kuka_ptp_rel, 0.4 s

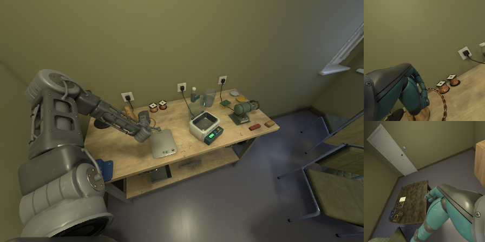R joints 46 120 -14 140 -101 88 -8, 391 -458 525, 86 -6 -50, -27 -89 -37, 96, tips 15 -12 123, 21 106 124, 4 106 125, -13 107 122. L joints 7 108 -59 122 3 -82 148, 329 678 171, 26 55 -80, -20 -78 -60, 0, tips 17 -38 106, 19 -52 108, 7 -45 64, -10 -43 56. Torso joints 476. Base. Head 57 47. Camera 203 67 761, 37 57 -73, 84 -55 0

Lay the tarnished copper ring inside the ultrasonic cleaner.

L: PTP_REL {A1 -0.43, A2 -5.39, A3 8.46, A4 -0.26, A5 -9.05, A6 0.46, A7 -13.69}
L: GRIP(0.2)
